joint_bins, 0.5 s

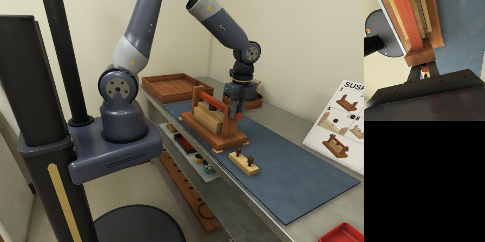R joints 23 31 98 0 51 73, 435 -156 156, 0 0 -100, 99 -11 0, 22. Torso joints 532. Base. Camera -109 -616 471, 49 74 -46, 84 -54 2

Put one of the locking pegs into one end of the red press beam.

128 126 127 127 131 129 83 128 128 128 128
